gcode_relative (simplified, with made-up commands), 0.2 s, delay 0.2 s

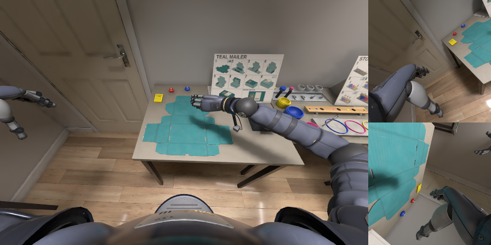R 588 -104 177, 90 10 -42, -17 98 -12, 96, tips 15 -12 123, 21 106 124, 4 106 125, -13 107 122, -28 104 102. L 355 436 323, 0 0 -100, -100 0 0, 96, tips 15 12 123, 21 -106 124, 4 -106 125, -13 -107 122, -28 -104 102. Base. Head 0 53. Camera 125 0 606, 60 0 -80, 0 -100 0

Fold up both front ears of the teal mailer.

T1 G91 G1 X-31.5 Y-18.9 Z-25.1 A0.9 B12.9 C-2.7 S96.0
